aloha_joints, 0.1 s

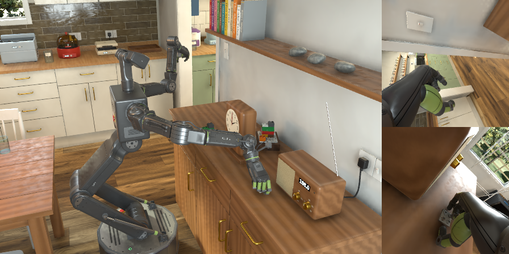R joints 105 69 -121 61 65 -71 85, 475 -680 -4, -1 0 -100, 10 -100 0, 26, tips 16 18 106, 16 76 107, 6 43 74, -10 40 66, -21 39 59. L joints 79 24 12 87 -22 -114 -55, 481 539 303, -8 61 -79, -99 -12 1, 26, tips 15 -18 124, 15 -75 126, 7 -43 74, -10 -40 66, -22 -39 59. Torso joints 333. Base. Camera -191 -1800 888, 27 87 -41, 95 -31 -2
[1.377, 0.419, 0.206, 1.518, -0.391, -1.997, -0.952, 0.27, 0.015, -0.018, 0.124, 0.015, -0.075, 0.126, 0.007, -0.043, 0.074, -0.010, -0.040, 0.066, -0.022, -0.039, 0.059, 1.834, 1.196, -2.113, 1.073, 1.142, -1.241, 1.479, 0.27, 0.016, 0.018, 0.106, 0.016, 0.076, 0.107, 0.006, 0.043, 0.074, -0.010, 0.040, 0.066, -0.021, 0.039, 0.059, 0.333, 0.000, 0.000, 0.000]

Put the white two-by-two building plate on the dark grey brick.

[1.377, 0.419, 0.205, 1.518, -0.392, -1.997, -0.951, 0.27, 0.015, -0.018, 0.124, 0.015, -0.075, 0.126, 0.007, -0.043, 0.074, -0.010, -0.040, 0.066, -0.021, -0.039, 0.059, 1.831, 1.195, -2.113, 1.071, 1.146, -1.240, 1.477, 0.21, 0.017, 0.022, 0.106, 0.017, 0.071, 0.108, 0.006, 0.043, 0.074, -0.010, 0.041, 0.066, -0.021, 0.039, 0.060, 0.333, 0.000, 0.000, 0.000]
